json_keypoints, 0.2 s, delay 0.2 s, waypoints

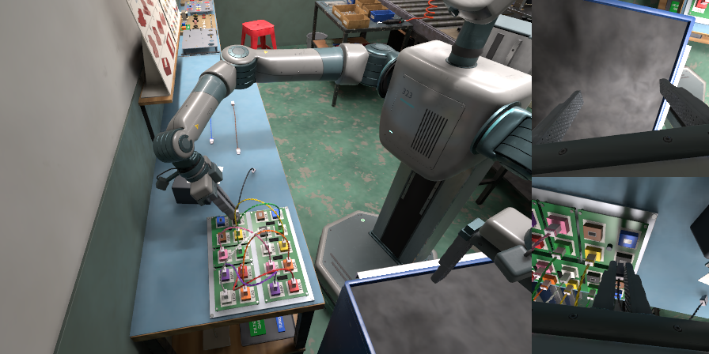R 643 -107 861, -38 21 -90, -31 -95 -9, 13. L 452 400 1063, 0 0 -100, 0 -100 0, 128. Base. Camera 805 403 1509, -33 -63 -70, -88 47 -1
{"right": {"points": [687.8, -132.1, 969.6, 647.7, -91.4, 862.8, 637.5, -122.5, 859.8]}, "left": {"points": [452.6, 399.8, 1183.0, 452.4, 325.8, 1063.0, 452.4, 473.8, 1062.9]}, "base": [0.0, 0.0, 0.000]}

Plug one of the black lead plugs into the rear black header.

{"right": {"points": [682.3, -137.3, 960.1, 640.4, -102.3, 852.7, 634.2, -121.2, 850.8]}, "left": {"points": [452.7, 398.9, 1183.2, 452.5, 325.0, 1063.1, 452.5, 473.0, 1063.2]}, "base": [0.1, 0.1, 0.001]}
